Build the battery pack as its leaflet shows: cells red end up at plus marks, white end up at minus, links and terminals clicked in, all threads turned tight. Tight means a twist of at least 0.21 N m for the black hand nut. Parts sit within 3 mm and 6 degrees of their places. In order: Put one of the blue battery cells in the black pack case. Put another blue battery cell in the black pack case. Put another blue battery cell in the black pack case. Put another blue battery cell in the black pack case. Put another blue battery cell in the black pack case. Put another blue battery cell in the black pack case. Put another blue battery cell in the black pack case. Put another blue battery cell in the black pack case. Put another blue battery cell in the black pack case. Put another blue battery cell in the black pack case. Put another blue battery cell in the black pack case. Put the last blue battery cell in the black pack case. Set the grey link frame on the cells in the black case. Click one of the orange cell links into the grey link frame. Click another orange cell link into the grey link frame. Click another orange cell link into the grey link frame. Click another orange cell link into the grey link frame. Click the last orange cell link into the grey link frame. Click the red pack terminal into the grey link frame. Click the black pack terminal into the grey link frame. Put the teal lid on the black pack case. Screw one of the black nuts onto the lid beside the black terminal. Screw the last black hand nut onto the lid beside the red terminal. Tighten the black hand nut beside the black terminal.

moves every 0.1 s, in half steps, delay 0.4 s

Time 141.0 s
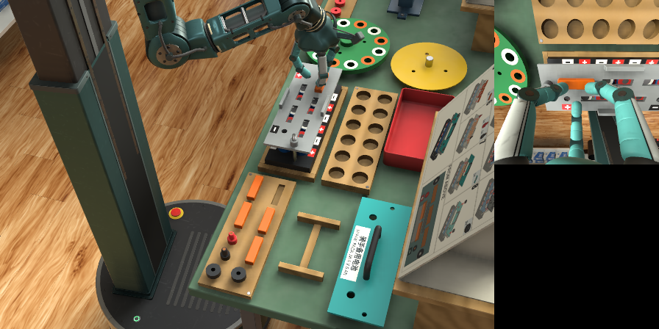C547 R521749548500600500424500435031t500476652i521512652m480512651e443703527

R467488402
R465488401
R465488401
R465490401
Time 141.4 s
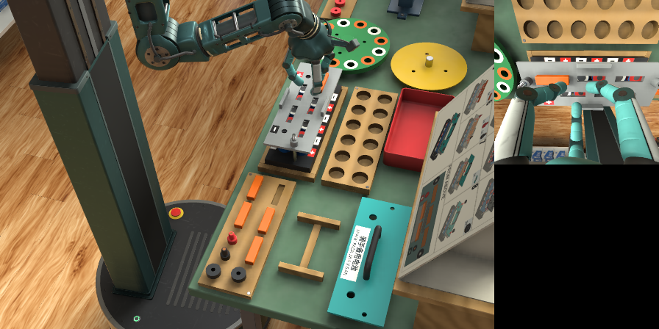C547 R516745535501600501424501435036t500473652i523513653m477513653e438703526

R466494399
R466506399
R467520402
R468536408
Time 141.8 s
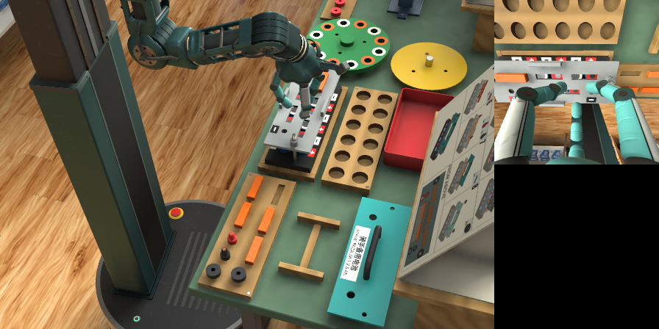C547 R508742514501600501424501435036t500473653i523513653m477513653e436703527

R471546411
R470552413
R470554413
R471552417
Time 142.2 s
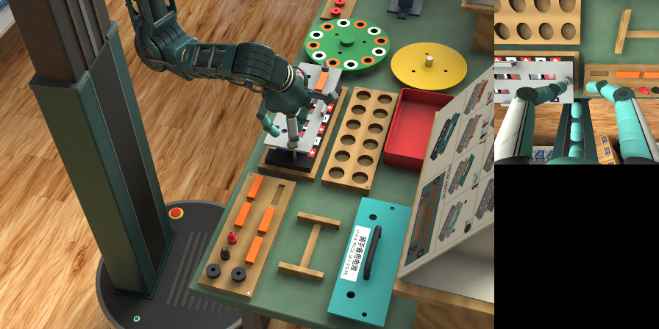C547 R501744493501600501424502435036t500473653i523513653m477513653e441703524

R473546424
R479538442
R485530463
R493518481
